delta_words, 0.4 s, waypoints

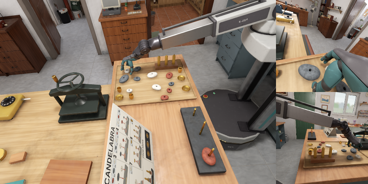R -144 665 852, -23 94 -26, -75 0 66, 71, tips 15 4 122, 24 91 123, 6 90 123, -9 31 78, -18 32 70. Base. Camera 1532, -7 72 69, 100 9 0

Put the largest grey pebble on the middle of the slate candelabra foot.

R left 18 down 21 near 20 ccw 4 open 1t500500500i500500501m500499500r500500499l500501500 B500500500
